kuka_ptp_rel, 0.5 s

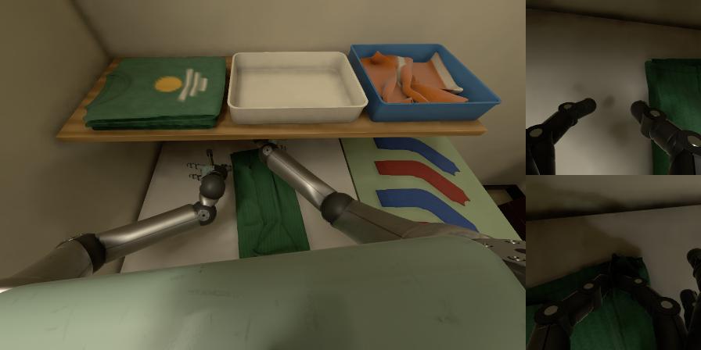R joints 31 4 -43 72 24 -76 114, 693 -98 811, 51 -20 -84, -17 -98 13, 0, tips 0 -10 145, 23 78 145, 0 6 147, -23 78 145. L joints 29 34 -78 110 55 -71 117, 563 140 849, 76 11 -64, 7 -99 -8, 34, tips 0 27 145, 23 -103 129, 0 -25 146, -23 -102 129. Torso joints 775. Base. Head -6 59. Camera 122 -7 1486, 51 -6 -86, -11 -99 0

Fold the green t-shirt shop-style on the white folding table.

R: PTP_REL {A1 0.90, A2 -0.37, A3 0.14, A4 -1.95, A5 -2.65, A6 0.34, A7 2.40}
R: GRIP(0.3)
L: GRIP(34.3)
